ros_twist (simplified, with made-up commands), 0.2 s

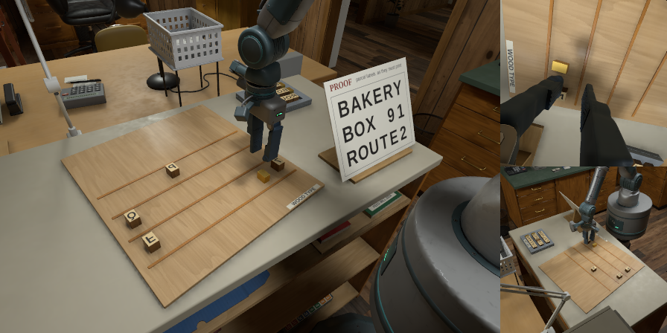R 527 46 63, 0 0 -100, 99 -11 0, 35. Base. Camera 140 489 514, 51 -55 -66, -72 -70 3

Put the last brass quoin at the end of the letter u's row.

twist: {linear: {x: -0.105, y: 0.064, z: -0.025}, angular: {x: 0.00, y: 0.00, z: 0.03}}
gripper: {position: 0.035}
cmd_vel: {linear: {x: 0.000, y: 0.000}, angular: {z: 0.00}}
